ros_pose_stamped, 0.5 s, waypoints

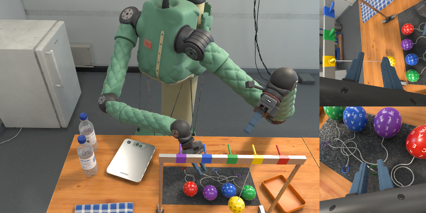R 498 591 41, 9 70 -71, 98 -19 -6, 19. L 467 713 358, 77 -10 -63, -64 -18 -75, 34. Camera 1118 856 962, -59 -48 -65, -64 76 1
right_pose: {position: {x: 0.4978, y: 0.5905, z: 0.0408}, orientation: {x: -0.721, y: -0.580, z: -0.275, w: 0.262}}
right_gripper: {position: 0.0189}
left_pose: {position: {x: 0.4667, y: 0.7126, z: 0.3576}, orientation: {x: -0.680, y: 0.596, z: -0.355, w: 0.239}}
left_gripper: {position: 0.0339}

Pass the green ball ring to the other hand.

right_pose: {position: {x: 0.4947, y: 0.6018, z: 0.1247}, orientation: {x: -0.792, y: -0.403, z: -0.127, w: 0.440}}
right_gripper: {position: 0.0158}
left_pose: {position: {x: 0.4144, y: 0.6992, z: 0.2637}, orientation: {x: -0.812, y: 0.423, z: -0.398, w: 0.057}}
